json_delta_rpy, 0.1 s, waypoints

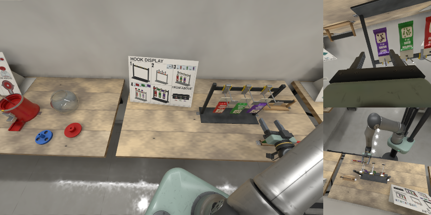R 555 -128 154, 88 45 -15, -43 89 12, 73. Base. Camera -5 185 773, 49 28 -83, 49 -87 0

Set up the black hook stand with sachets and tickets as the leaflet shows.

{"arm": {"position": {"x": -1.0, "y": -5.4, "z": -6.4}, "rotation": {"roll": -1.6, "pitch": 5.4, "yaw": -0.1}}, "base": {"forward": 0.2, "left": -0.4, "turn_left": 0.0}}
